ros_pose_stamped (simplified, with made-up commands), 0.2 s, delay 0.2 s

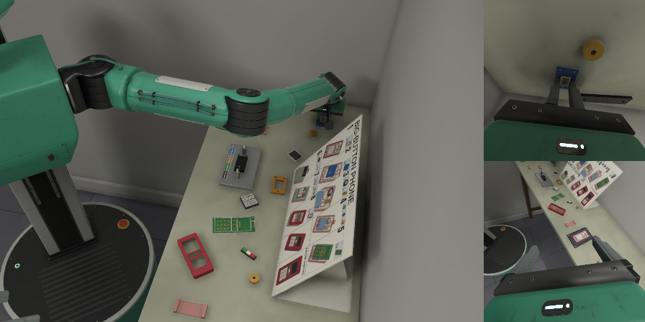R 593 -57 297, -12 79 -61, 83 42 37, 110. L 196 903 17, -31 24 -92, -63 -78 1, 18. Base. Camera 1100 133 1126, -58 30 -76, 46 89 0
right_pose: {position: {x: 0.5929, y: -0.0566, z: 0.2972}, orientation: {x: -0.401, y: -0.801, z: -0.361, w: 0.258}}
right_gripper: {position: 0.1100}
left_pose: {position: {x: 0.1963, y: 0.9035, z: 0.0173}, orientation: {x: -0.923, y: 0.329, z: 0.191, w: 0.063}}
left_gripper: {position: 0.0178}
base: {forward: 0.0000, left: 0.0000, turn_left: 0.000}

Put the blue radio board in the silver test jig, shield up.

right_pose: {position: {x: 0.5929, y: -0.0567, z: 0.2972}, orientation: {x: -0.401, y: -0.801, z: -0.362, w: 0.258}}
left_pose: {position: {x: 0.1957, y: 0.8995, z: 0.0446}, orientation: {x: -0.944, y: 0.259, z: 0.196, w: 0.048}}
left_gripper: {position: 0.0080}
base: {forward: 0.0001, left: 0.0000, turn_left: 0.000}
